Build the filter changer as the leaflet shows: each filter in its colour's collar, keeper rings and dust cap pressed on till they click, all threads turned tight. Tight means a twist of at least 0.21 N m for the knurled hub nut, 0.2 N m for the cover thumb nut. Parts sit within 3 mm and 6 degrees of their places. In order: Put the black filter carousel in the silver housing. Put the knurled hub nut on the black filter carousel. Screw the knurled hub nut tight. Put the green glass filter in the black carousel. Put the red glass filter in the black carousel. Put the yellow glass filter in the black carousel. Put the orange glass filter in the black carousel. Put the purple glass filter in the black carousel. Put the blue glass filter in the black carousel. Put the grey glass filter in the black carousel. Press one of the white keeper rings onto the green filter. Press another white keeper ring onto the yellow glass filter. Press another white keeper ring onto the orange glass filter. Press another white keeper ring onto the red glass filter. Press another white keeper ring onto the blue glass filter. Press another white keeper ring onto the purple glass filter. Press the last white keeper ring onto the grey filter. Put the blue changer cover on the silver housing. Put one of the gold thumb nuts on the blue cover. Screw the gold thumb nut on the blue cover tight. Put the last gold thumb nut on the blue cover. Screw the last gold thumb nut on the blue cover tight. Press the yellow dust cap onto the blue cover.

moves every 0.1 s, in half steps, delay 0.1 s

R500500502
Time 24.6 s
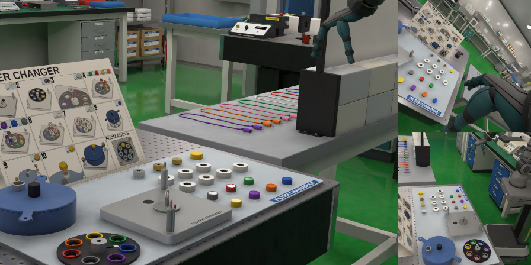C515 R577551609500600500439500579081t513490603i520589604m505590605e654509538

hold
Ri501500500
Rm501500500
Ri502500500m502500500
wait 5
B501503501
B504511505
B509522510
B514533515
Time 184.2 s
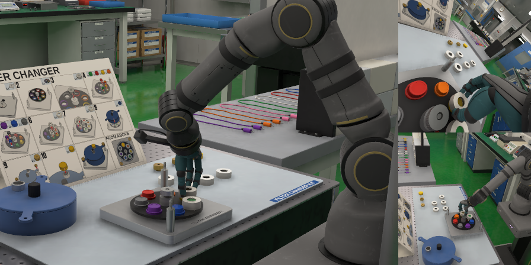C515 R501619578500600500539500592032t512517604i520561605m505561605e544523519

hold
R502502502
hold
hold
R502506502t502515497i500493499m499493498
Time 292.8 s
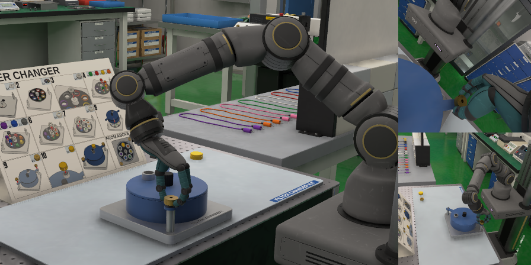C515 R493610541500600500581500441023t513522605i520557606m505558605e544541571

Rt500499500i500494500m500495500
R502500500500500500500t501504499i500498499m500499499
Rt501510497i499496498m500497498
R500500502t502517495i499494498m500495498
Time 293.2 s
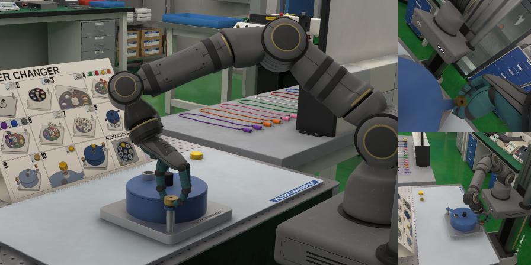C515 R494610541500600500582500442020t513522605i520555605m505556605e544541570

R500500502500532502500t502517495i499493498m500494498
R502498500500574502500t501517495i499492498m500493498
R502498500500612502500
R502498502498628500500
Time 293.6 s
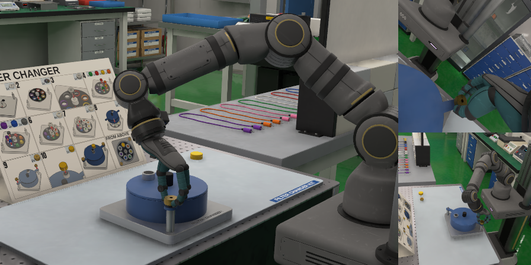C515 R494610541499600501558501419018t512524604i520554605m505555605e549536573

R502498502498632500500e584430499
R502500502498632502500
R500500502500632502500
R500500502500632502500
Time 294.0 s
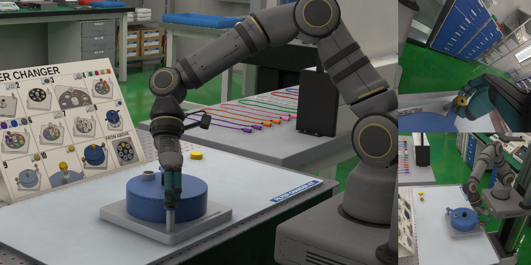C515 R494610541500600500484500401018t512524604i520554605m505556605e563525572

R500500502500632500500
R499500504500632502500
R499500504500614502500
R499498504500588502500t503516495
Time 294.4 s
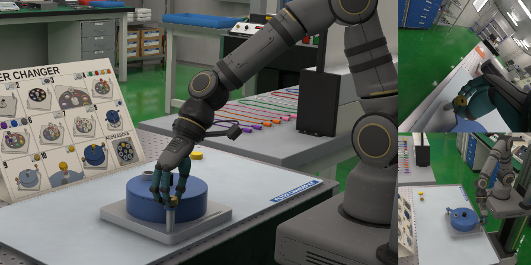C515 R494610540500600501420500440018t512524604i521554605m505556605e576517561

R499500504500566502500
R499500504500556500500
R499500504500554500500
R500498502500550500500
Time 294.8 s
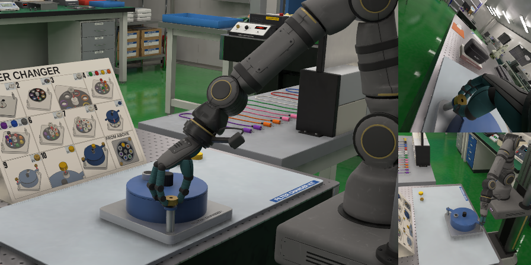C515 R494610541500600501404501473018t514525604i521555606m506556605e580516556

R500498502498546502500i498490497m499492497
R500500502498542502500
R500500502498542500500e504498478
R500498502500542500500
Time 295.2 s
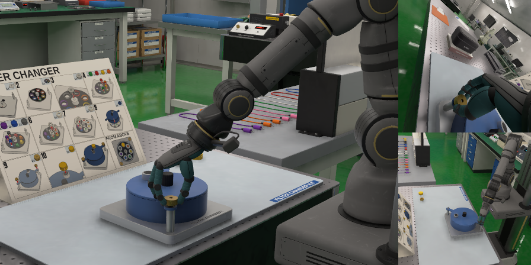C515 R494611541500600500400500499018t514524604i520555606m505555605e581515552

R500498502500542500500
R499498504500558500500
R499500504500584500500
R499500504500612500500
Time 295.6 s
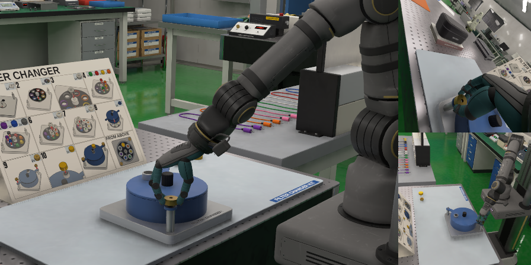C515 R494610541501600500405501530018t514524604i520555606m505555605e580516549

R499498504500628502500e452520442
R499498504500634502500
R499498504500634502500
R501500504500634500500t500516495i498492497m501494498
